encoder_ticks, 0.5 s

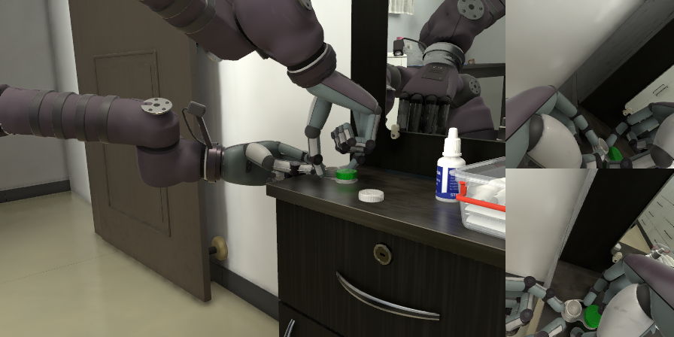R joints -6 28 -18 87 -40 30 54, 712 -414 640, 8 11 -99, 80 -60 0, 17, tips 15 18 139, 15 66 141, 7 35 80, -9 32 70, -22 31 62. L joints -8 82 55 58 -8 -4 21, 720 -374 635, -8 -99 -12, -100 8 0, 0, tips 15 -31 139, 15 -53 140, 7 -35 80, -9 -32 70, -22 -32 63. Torso joints 111. Camera 92 -680 789, 81 54 -21, 55 -84 -4
1984,2367,1838,3041,1596,2384,2664,17,15,18,139,15,66,141,7,35,80,-9,32,70,-22,31,62,1952,2979,2671,2708,1960,2008,2286,0,15,-31,139,15,-53,140,7,-35,80,-9,-32,70,-22,-32,63,111

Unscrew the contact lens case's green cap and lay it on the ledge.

1972,2355,1836,3026,1597,2413,2672,18,15,18,139,15,66,141,7,35,79,-9,32,70,-22,31,62,1958,2977,2673,2713,1959,2009,2285,20,15,-16,139,15,-68,140,7,-35,80,-9,-32,71,-22,-32,62,111
